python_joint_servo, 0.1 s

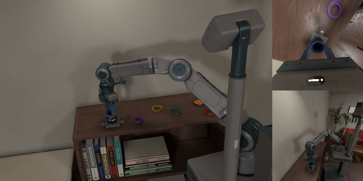R joints -35 49 37 57 -27 83 135, 456 504 69, -1 -1 -100, -94 -35 1, 46. Torso joints 578. Base. Camera -834 631 870, 86 -18 -47, -24 -97 -8
arm.servo_j([-0.610, 0.850, 0.651, 0.986, -0.475, 1.450, 2.361])
arm.gripper.move(0.046)
torso.move(0.578)
base.move(0.000, 0.000, 0.000)

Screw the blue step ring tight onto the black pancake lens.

arm.servo_j([-0.613, 0.846, 0.646, 0.988, -0.477, 1.445, 2.378])
arm.gripper.move(0.057)
